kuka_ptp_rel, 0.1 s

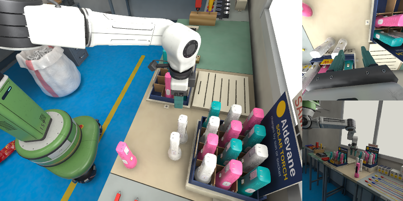R joints 60 96 -114 91 96 -66 42, 860 -250 169, 0 0 -100, 25 97 0, 52. Torso joints 518. Base. Camera 786 -618 630, -5 63 -78, 99 -6 -11

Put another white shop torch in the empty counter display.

PTP_REL {A1 0.38, A2 -0.28, A3 -0.06, A4 -2.50, A5 0.62, A6 0.01, A7 -0.43}
